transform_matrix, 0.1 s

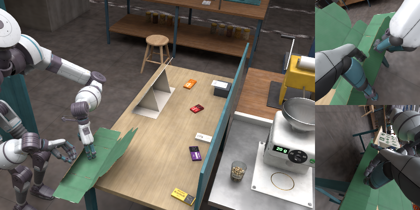R 542 -118 842, 68 1 -73, -2 100 0, 4, tips 21 46 153, 29 70 155, 6 71 155. L 559 8 820, -20 15 -97, -80 55 25, 119, tips 21 14 152, 30 -130 153, 7 -131 154. Base. Camera 1396 -1086 2135, -27 75 -60, 93 36 3
right matrix: -0.735 -0.022 0.678 0.542 -0.018 1.000 0.013 -0.118 -0.678 -0.002 -0.735 0.842; gripper: 0.004; thumb: 0.021 0.046 0.153; index: 0.029 0.070 0.155; middle: 0.006 0.071 0.155
left matrix: -0.572 -0.796 -0.196 0.559 -0.820 0.552 0.153 0.008 -0.013 0.248 -0.969 0.820; gripper: 0.119; thumb: 0.021 0.014 0.152; index: 0.030 -0.130 0.153; middle: 0.007 -0.131 0.154
base: 0.000 0.000 0.000

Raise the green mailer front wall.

right matrix: -0.673 -0.030 0.739 0.514 -0.024 1.000 0.019 -0.119 -0.740 -0.005 -0.673 0.841; gripper: 0.006; index: 0.029 0.070 0.154; middle: 0.006 0.073 0.156
left matrix: -0.574 -0.784 -0.238 0.556 -0.819 0.548 0.169 0.009 -0.002 0.292 -0.956 0.813; middle: 0.008 -0.130 0.156
